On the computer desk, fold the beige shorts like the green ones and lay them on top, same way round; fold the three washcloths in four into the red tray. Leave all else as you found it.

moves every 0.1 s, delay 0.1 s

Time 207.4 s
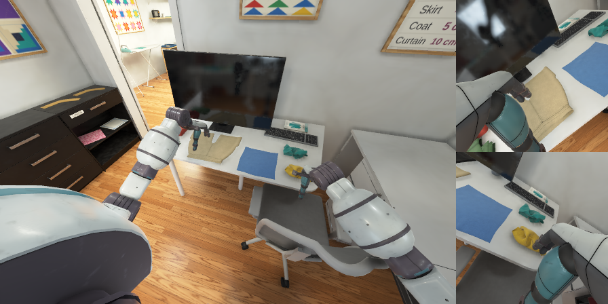C544 R598668359500600500543500590119t521486652i530630654m506630655e630626228 L461647424501600500457500410119t521513652i530370654m506370654e403634306 E525543

hold
R499492497t500502501i500499501m500499500
R498479493t500507502i500496501m500497500
R497465488t500503501i500497501
R496456484t500502501i500501500m500499500
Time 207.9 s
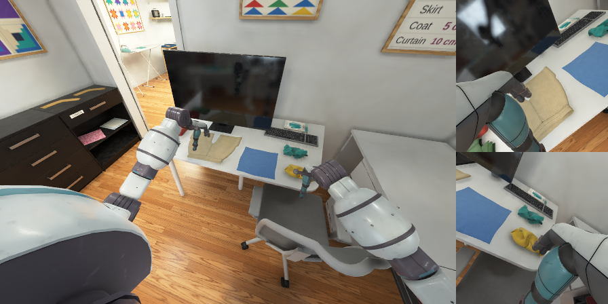C544 R597660356500600500543500590114t521491653i530624655m506628654e632624227 L461647424501600500457500410119t521513652i530370654m506370654e403634306 E525543

R495450482t500501500i500501499m500497500e514485499
R495447482t500503501i500501500m500499500e514482502
R495447482t500513503i500493502m500495501
R495448482t500502500i500498500m500498500
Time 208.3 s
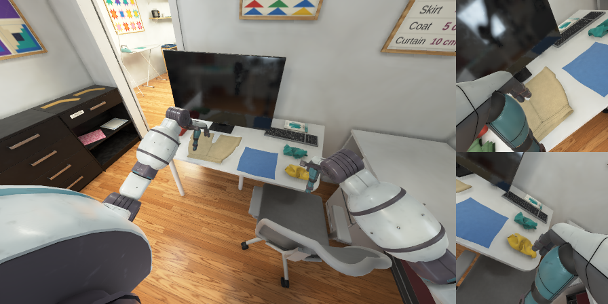C544 R595640349500600501543499590111t521494654i530625655m506626655e637618227 L461647424501600500457500410119t521513652i530370654m506370654e403634306 E525543

R496453483t500501499i500497500m500495500
R496461486i500500499
R498473491t500501500m500499500
R499488496t500512502i500492501m500495500
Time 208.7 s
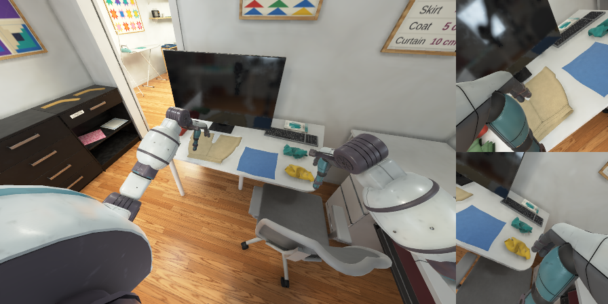C544 R594624343500600501543499590105t522496653i530622655m506621655e640613229 L461647424501600500457500410119t521513652i530370654m506370654e403634306 E525543

Rt500499500i500500499m500499500
Rt500501500i500499500m500499500
Rt500493498i500503499
R500499500
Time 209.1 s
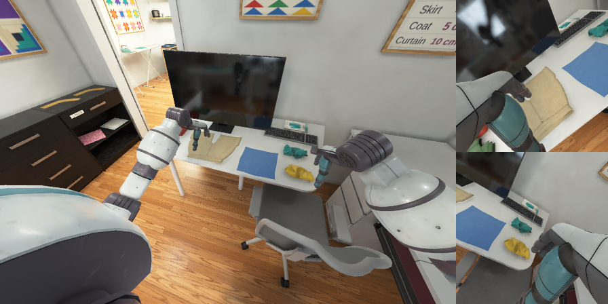C544 R594623343500600500543500590101t521499654i530620655m506620655e640613229 L461647424501600500457500410119t521513652i530370654m506370654e403634306 E525543

Rt500497499
R500499500
hold
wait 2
Re507491500
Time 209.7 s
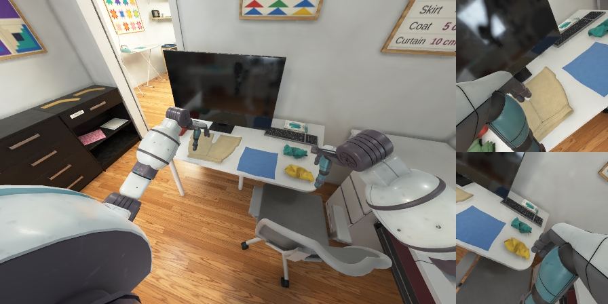C544 R594623343500600500543500590104t521496653i530620655m506620655e640613229 L461647424501600500457500410119t521513652i530370654m506370654e403634306 E525543

Re514480499
Re518473499
Re517472499
Re516472499
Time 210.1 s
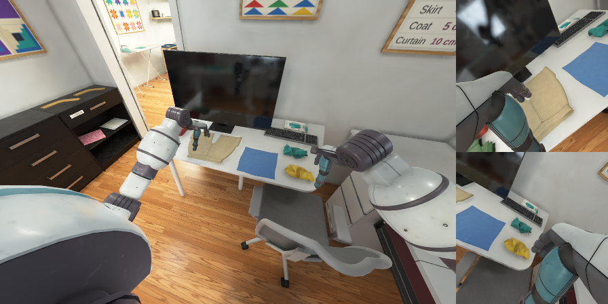C544 R594622343501600500543500590104t521496653i530620655m506620655e646604229 L461647424501600500457500410119t521513652i530370654m506370654e403634306 E525543

Re514473499
hold
hold
hold
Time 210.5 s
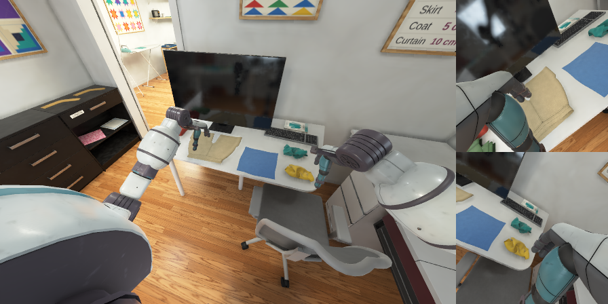C544 R594623343500600500543500590104t521496653i530620655m506620655e650597229 L461647424501600500457500410119t521513652i530370654m506370654e404634306 E525543

hold
hold
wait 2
B501502500
B502505501
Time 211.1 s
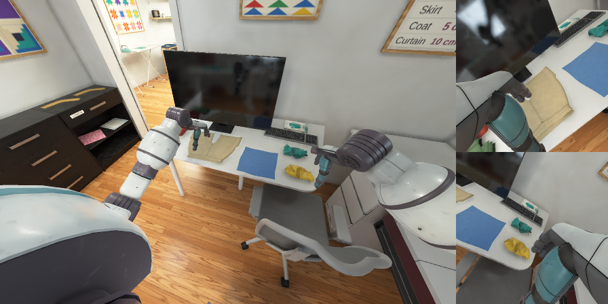C544 R594623343500600500543500590104t521496653i530620655m506620655e650597229 L461647424501600500457500410119t521513652i530370654m506370654e403634306 E525543

B504509501
B505511502
B506514502
B507517502
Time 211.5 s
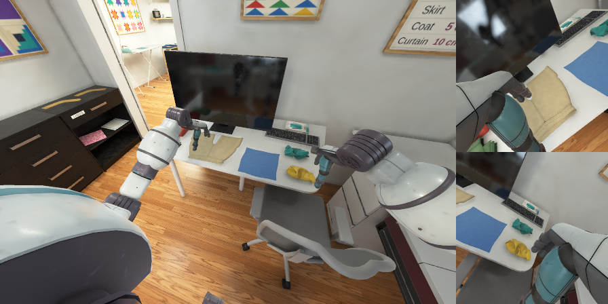C544 R594623343500600500543500590104t521496653i530620655m506620655e649597230 L461647424500600500457500410119t521513652i530370654m506370654e403634306 E525543

B509519502
B510521503
B511524504
B511527504
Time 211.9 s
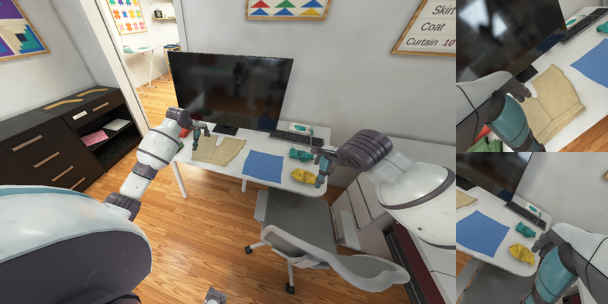C544 R594623343500600500543500590104t521496653i530620655m506620655e649597231 L461647424500600500457500410119t521513652i530370654m506370654e402634307 E525543

B512529504
B514530504
B515532505
B515534505
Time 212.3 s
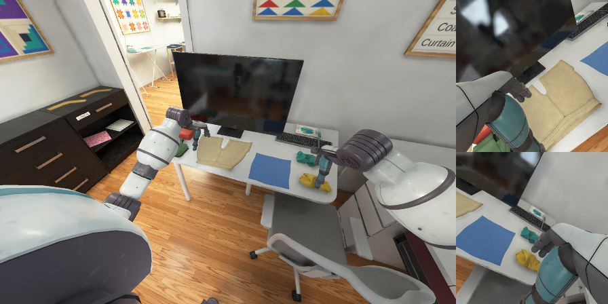C544 R594623343500600500543500590104t521496653i530620655m506620655e649597231 L461647424501600500457500410119t521513652i530370654m506370654e402634307 E525543

B516536505
B517538505
B517539505
B517540506
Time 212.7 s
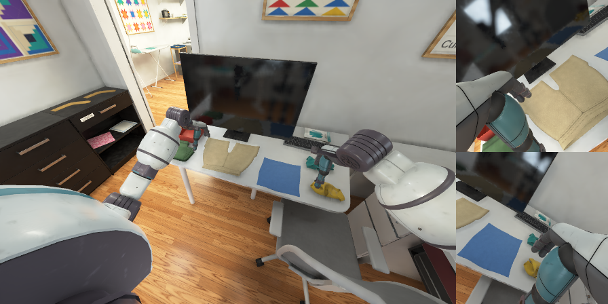C544 R594623343500600500543500590104t521496653i530620655m506620655e648597231 L461647424501600500457500410119t521513652i530370654m506370654e402634307 E525543

B518541506
B519542506
B519542506
B519543506
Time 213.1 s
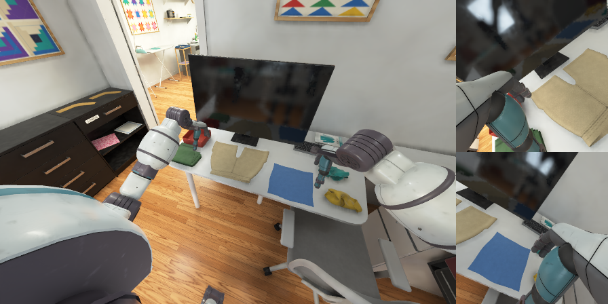C544 R594623343500600500543500590104t521496653i530620655m506620655e648597231 L461647424501600500457500410119t521513652i530370654m506370654e402634307 E525543

B519543506
B519543506
B518543506
B518542506
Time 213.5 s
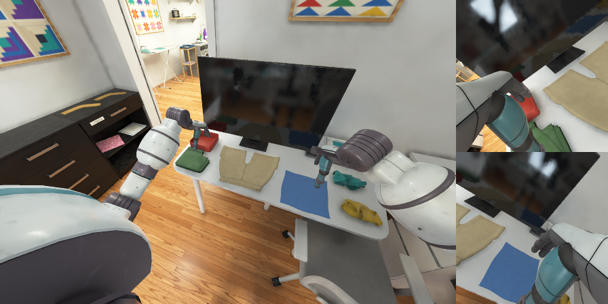C544 R594623343500600500543500590104t521496653i530620655m506620655e648597231 L461647424501600500457500410119t521513652i530370654m506370654e402634307 E525543

B518542506
B518541506
B518540505
B517538505
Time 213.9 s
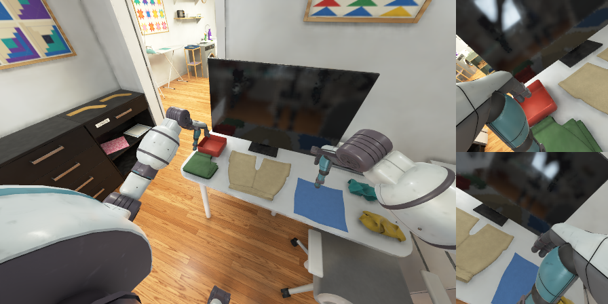C544 R594623343500600500543500590104t521496653i530620655m506620655e648597231 L461647424501600500457500410119t521513652i530370654m506370654e402634307 E525543

B517537505
B516536505
B515535505
B514533505
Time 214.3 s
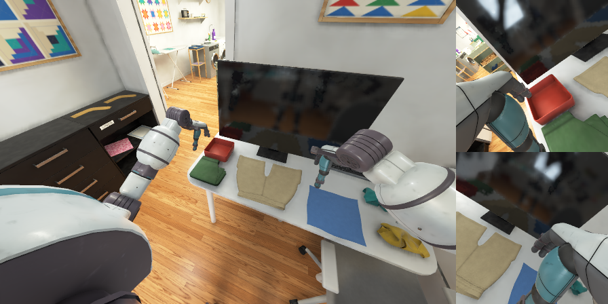C544 R594623343500600500543500590104t521496653i530620655m506620655e648597231 L461647424501600500457500410119t521513652i530370654m506370654e402634307 E525543

B514531505
B513528504
B512526503
B510524503
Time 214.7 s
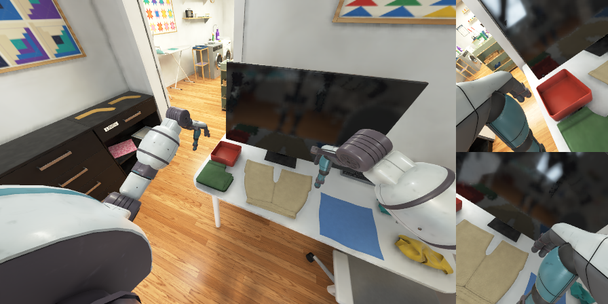C544 R594623343500600500543500590104t521496653i530620655m506620655e649597230 L461648424501600500457500410119t521513652i530370654m506370654e403634306 E525543

B509521503
B508519503
B507516502
B506514502
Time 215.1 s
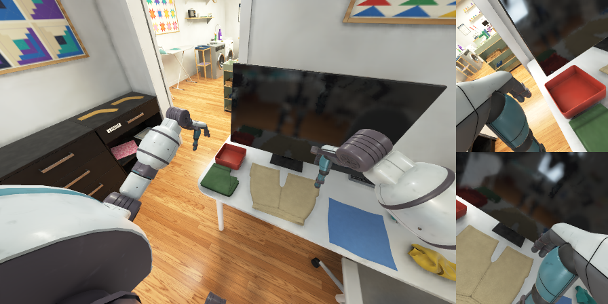C544 R594623343500600500543500590104t521496653i530620655m506620655e649597230 L461647424501600500457500410119t521513652i530370654m506370654e403634306 E525543

B505511502
B504508501
B502505501
hold
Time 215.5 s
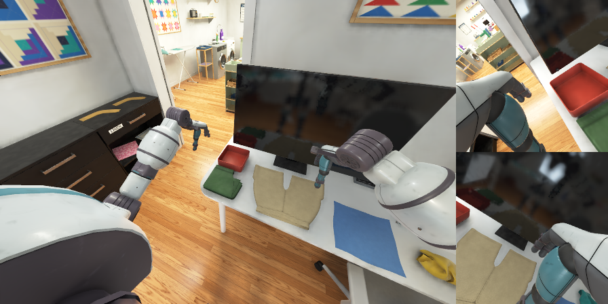C544 R594623343500600500543500590104t521496653i530620655m506620655e650597229 L461648424501600500457500410119t521513652i530370654m506370654e404634306 E525543

hold
hold
hold
hold
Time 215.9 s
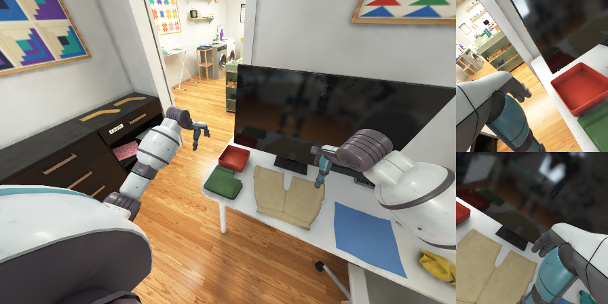C544 R594623343500600500543500590104t521496653i530620655m506620655e650597229 L461647424501600500457500410119t521513652i530370654m506370654e403634306 E525543

hold
R499499500 L499499500
R499498499 L498498498 B501500499
R498498498 L497498497 B502500498
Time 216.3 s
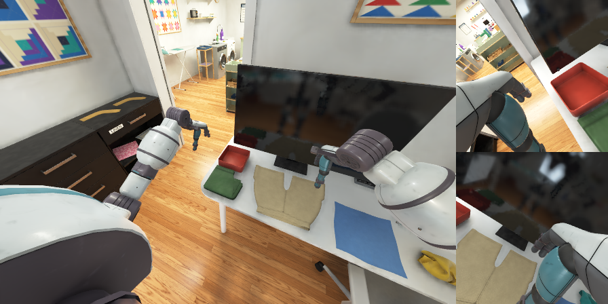C544 R594622343500600500543500590104t521496653i530620655m506620655e650597229 L461647424501600500457500410119t521513652i530370654m506370654e403634306 E525543

R497500498500499500500 L495500495500499500500 B504501497
R495501498 L493500494 B506501496
R493501497500499500500 L490500493500499500500 B507501495
R492500497500499500500 L489500491500499500500 B508502494
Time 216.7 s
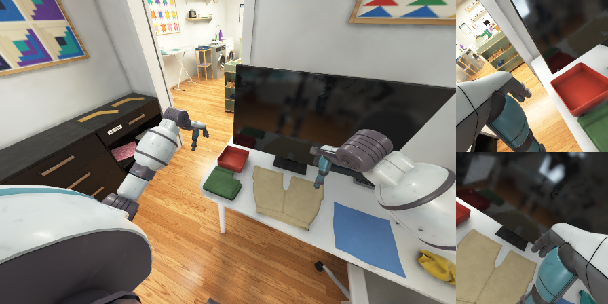C544 R592622342500600500542500591104t521496653i530620655m506620655e650597229 L458647422501600500458501409119t521513652i530370654m506370654e401635304 E525543

R492500495500498500500 L488501488500498500500 B509502493
R491499494 L486500487 B511502492
R490500494500498500500 L484500486500498500500 B512502491
R489501494 L484500485 B513503491
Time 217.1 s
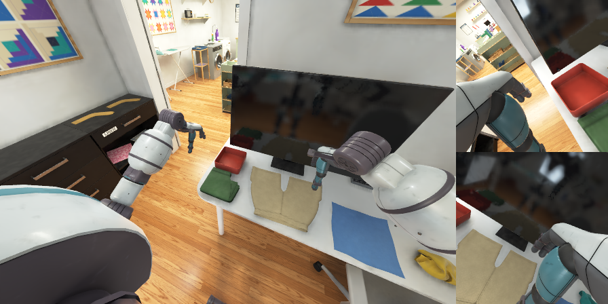C544 R589622340500600501540499592104t521496653i530620655m506620655e650598229 L454647418501600501460501408119t521513652i530370654m506370654e398636299 E525543

R488501493500498500500 L483501483499498500500 B514503490
R487500492500498500500 L481501482499498500500 B515503489
R486500492499497500500 L480500481500497500500 B516503488
R486500491 L480500480 B516503488
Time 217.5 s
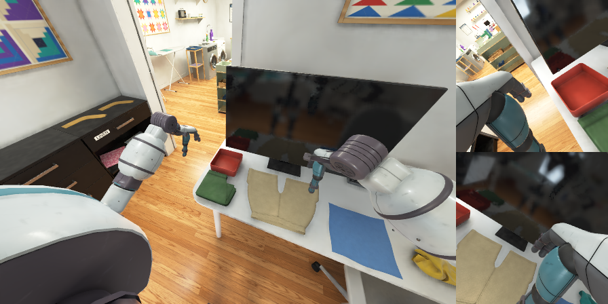C544 R583622337500600501537499593104t521496653i530620655m506620655e649599229 L446647410501600501463501407119t521513652i530370654m506370654e391637291 E525543

R486500491500498500500 L480500479499498500500 B517503488
R485500490500497500500 L480500478499498500500 B517503488
R485500490500497500500 L479500477499497500500 B517503487
R485501490500497500500 L479501477500497500500 B517503487
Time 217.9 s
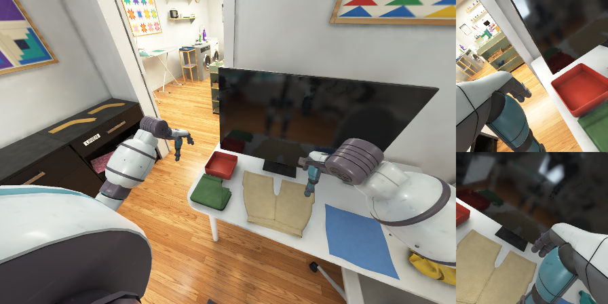C544 R578622333500600501534499594104t521496653i530620655m506620655e648600230 L438647401501600501466501406119t521513652i530370654m506370654e385638281 E525543

R485501489500497500500e499500502 L479500477500497500500e491504475 B518503487
R485500490 L480500477 B518503487
R486499490499498500500 L481501477499498501500 B518503487
R486500490499497500500 L481501478499497501500 B517503487
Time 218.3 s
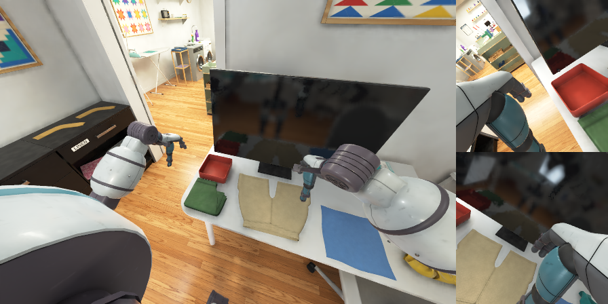C544 R571622329500600501531499595104t521496653i530620655m506620655e647601231 L429647391501600501469501405119t521513652i530370654m506370654e381639271 E525543

R487500490500497500500 L481500478499497500500 B517503488
R487500490500498500500 L482500478500497500500 B516503488
R488500490500498500500 L483500478500498500500 B515503489
R488501490500498500500 L484500480499498500500 B514503489
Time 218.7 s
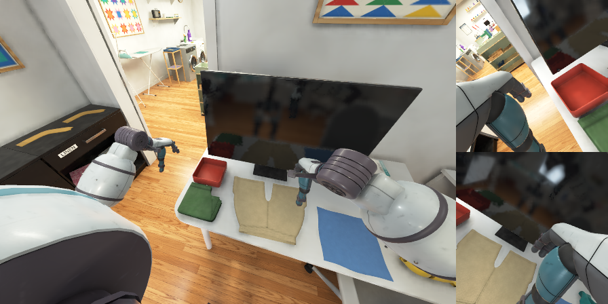C544 R566622324500600501527499596104t521496653i530620655m506620655e646603231 L422647382501600501473501404119t521513652i530370654m506370654e378639260 E525543

R489500491500498500500 L485500481499498500500 B514503490
R490500492499498500500 L487500482 B513503491
R491500493499498500500 L488501484500498500500 B512502492
R492500493 L489500486 B510502492
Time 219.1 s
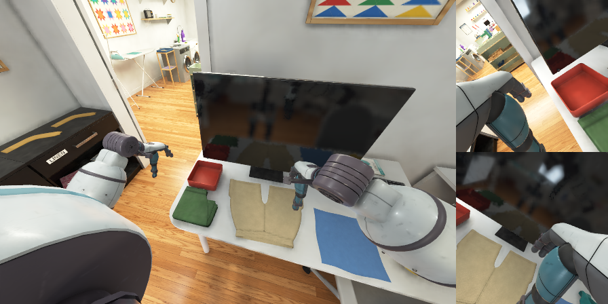C544 R562622321500600500525500597104t521496653i530620655m506620655e645604232 L416647374501600501476501403119t521513652i530370654m506370654e376640251 E525543

R493500493500499500500 L491500486 B509502493
R494500494500498500500 L492499488500499500500 B508502494
R494500495 L492501490 B507501495
R496500497 L494500493 B505501496
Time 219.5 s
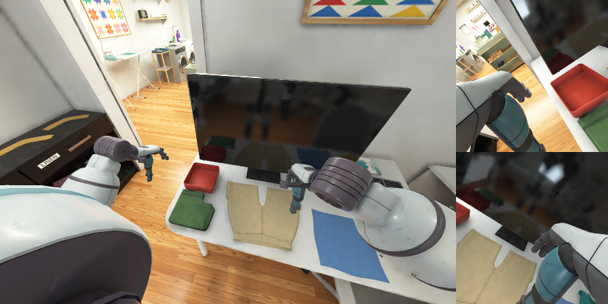C544 R559622319500600500523500597104t521496653i530620655m506620655e645604232 L412647370501600501477501403119t521513652i530370654m506370654e376640246 E525543

R498500498 L497500495 B504501497
R499500498 L498500497500499501500
L499500498
hold
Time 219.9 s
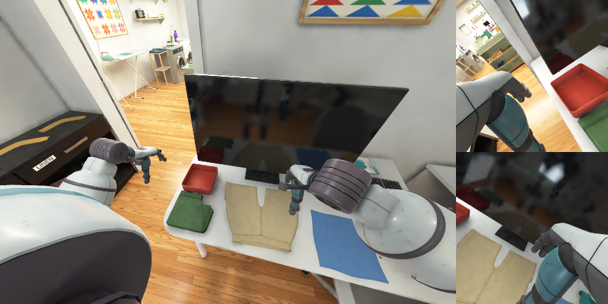C544 R558622317500600500522500597104t521496653i530620655m506620655e644605232 L410647368500600501478501402119t521513652i530370654m506370654e375640243 E525543

hold
hold
hold
R497504500500497500500t500501500 L507500501500503500500t500499500i500501500m500502500
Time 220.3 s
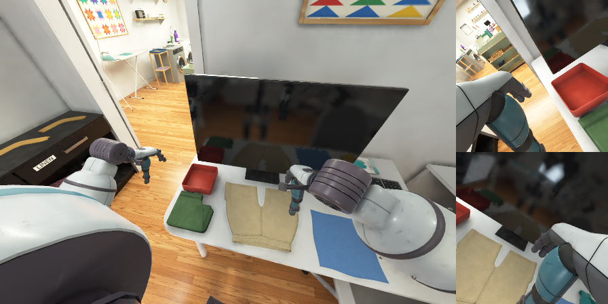C544 R558622318500600500522500597104t521496653i530620655m506620655e644605233 L410647367500600501479501402119t521513652i530370654m506370654e375640243 E525543

R493508498500493500500t500506501i500496501m500498500 L514501502500506500500t500495501i500503501
R489514497500489500500t500502500i500498500m500499500 L522502502500510500500t500499500i500501500m500501500
R487516497500487500500t500504500i500495500m500496500 L527503503500512500500t500498501i500503501m500504500
R485519497500485501500t500503500m500496500 L531504503500514500500t500497501i500505501m500505500
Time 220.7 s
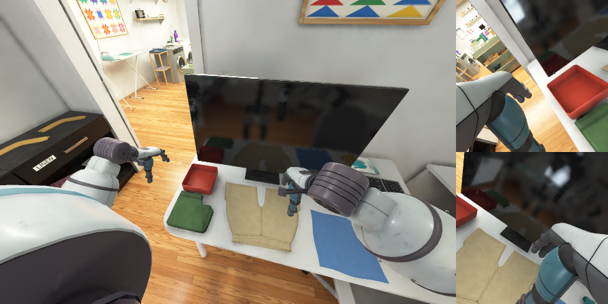C544 R555626317501600500511500599098t521499654i530617655m506619655e644606230 L417648368500600501469501405118t522511652i530373654m506371654e374639246 E525543

R484520497500484501500t500506501m500497500 L533505504500515500500t500494501i500506500m500505500
R484522497500483501500t500518501i500490501m500494500 L534506504500515500500t500494500m500505500
R483521497500483501500t500501500i500498500m500498500 L534507504500515499500t500496500i500503500m500505500
R483522496500483501500t500499499i500497500m500495500 L533508504499515499500t500496500i500505500m500505500
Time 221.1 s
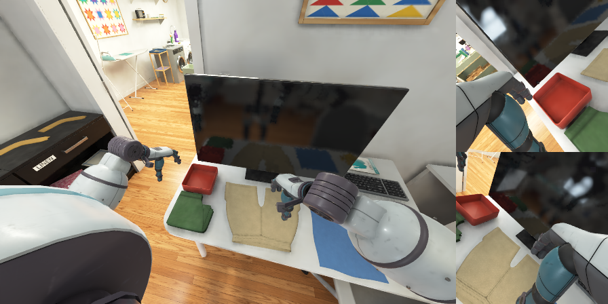C544 R548635316501600500488500599081t522510654i530610655m506613655e645608227 L430650370499600501450500413106t522505653i530379654m506378654e374637253 E525543

R484521497501484501500t500498500i500500499m500498500e501501495 L533508504500515499500t500495500m500505500
R484522497500484501500t500513500i500491500m500494500 L533509504500515500500i500504500m500505500e505500520
R484521497500483501500t500500499i500499500m500498500 L533510504500515500500t500496500i500504500m500505500
R483521497500483501500t500500499i500498500m500496500 L533509505500515499500t500496500i500504500m500505500
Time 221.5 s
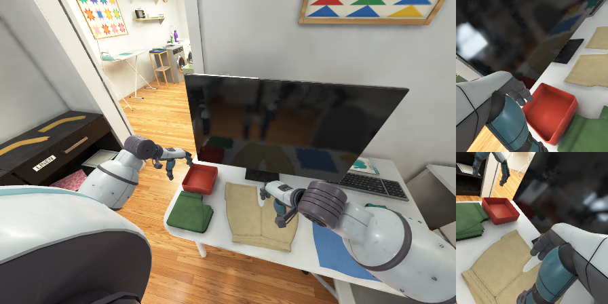C544 R541643314500600500466500594074t522513654i530606655m506609655e644608226 L444653371499600500433500426095t522499653i530384655m506384654e375636262 E525543

R483522497500483500500t500499499i500498500m500495500 L532511504500515499500t500496500i500504500m500505500
R483521497500483500500 L532511504500515499500t500496500i500504500m500505500
R483521497500483501500t500507500i500496500m500498500 L532511504500515500500t500496500i500504500m500505500
R484521497500484501500t501518499i500489499m500494499 L532512505499514500500t500496500i500504500m500505500
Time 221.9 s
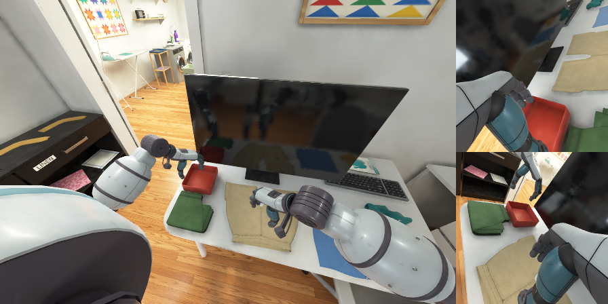C544 R534652313501600500444500583071t522512653i530604655m506604655e643610227 L457658373500600500418500442085t522495653i530390655m506390654e377636271 E525543

R484522497500484501500t500502500i500498500m500497500 L532512504499514499500t500496500i500504500m500505500e515504522
R484521497500484501500t500501500i500499500m500499500 L531514504500514499500t500496500i500504500m500505500e518506519
R483521497500483501500t500503500i500496500m500497500 L531516504500514499500t500496500i500504500m500505500
R483521497500483500500t500499500i500498500 L531516504500513500500t500496500i500504500m500505500
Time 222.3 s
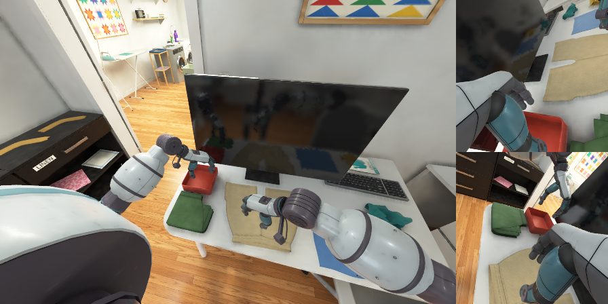C544 R528660312500600500428500570060t522519653i530599655m506601654e641611230 L469662374500600500409499458076t522491653i530394655m506395654e382637278 E525543

R483522497500483500500t500499500i500499500m500498500 L531517504500513500500t500496500i500505500m500505500
R483522497500484501500t499498500i500499500m500497500 L531518504500514499500t500496500i500505500m500504500
R484521498500484501500t500504500i500497500m500499500 L531519505500514499500t500496500i500505500m500505500
R483521497500483500500t501516498i500489499m500496499 L531520504500514499500t500496500i500505500
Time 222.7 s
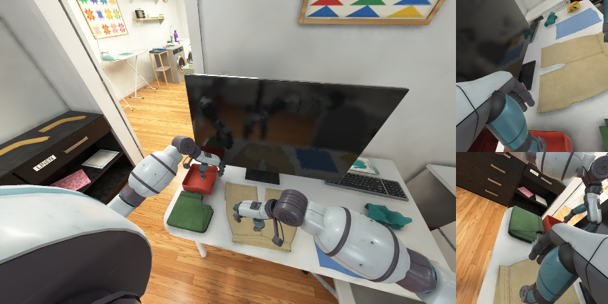C544 R521670310500600500413500549056t521520653i530596655m506597654e638612237 L483670377500600500402500478065t522486653i530400655m506402654e392639288 E525543

R483521497500483500500t500502500i500498500m500498500 L530520504500513500500t500496500i500505500m500505500
R484520497499484500500t499500500i500499500m500499500e490500520 L528520504500513500500t500496500i500505500
R486519498499486500500t500502500i500497500m500497500e490500519 L526519504500512500500t500496500i500505500m500504500
R488515499500489500500t500499500i501500500m500499500e491501516 L521516504500510499500t500496500
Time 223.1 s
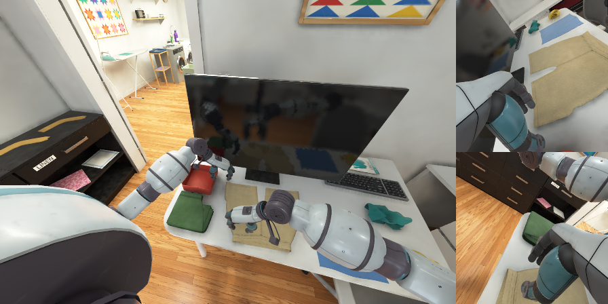C544 R514678309500600500404500527047t521525653i530591654m506595654e633612245 L495679378499600500400499497055t522482653i529406655m506407654e402640296 E525543

R490512498500491501500i501500500m500501500 L516512502500507499500t500496500
R495506499i500502500m500498500 L509507501501504500500t499495500
R498502499500498500500 Lt500493499i500505499m500502499
L500500500500500500500t500499500i501500500m499500500
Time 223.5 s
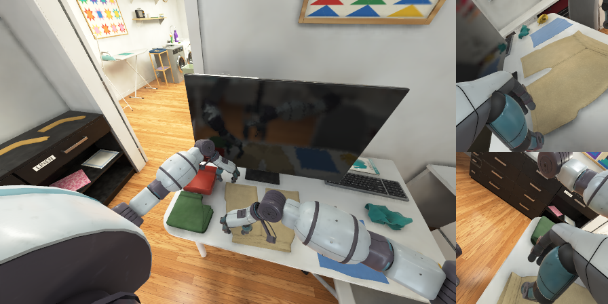C544 R511682309500600500401500517046t521525653i530591654m506593654e631613247 L501682379500600500400500506047t521477653i529409655m506409654e406641298 E525543

Lt500499500i500499500
Lt500501500
Li500499500m500499500
hold
